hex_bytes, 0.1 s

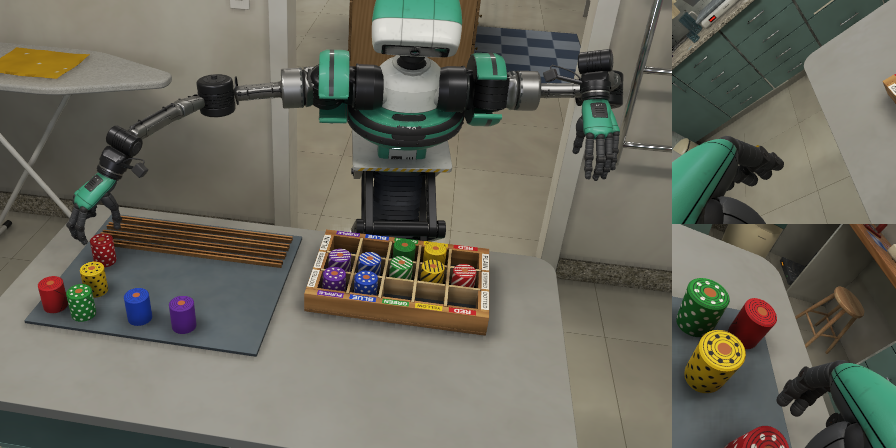R -532 955 1394, 1 100 0, -75 1 -66, 70, tips 15 4 124, 24 89 125, 6 89 125, -10 40 66, -21 40 60. L 576 764 1429, 0 100 0, 0 0 100, 96, tips 15 12 123, 21 -106 124, 4 -106 125, -13 -107 122, -28 -104 102. Base. Camera 1057, 1 55 83, 100 -2 0

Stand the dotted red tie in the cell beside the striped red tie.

7FF80880E80080080045D800800800800800800800800800800800800800800800800800800800800800000800800800800800800800800800800800800800800800800800800
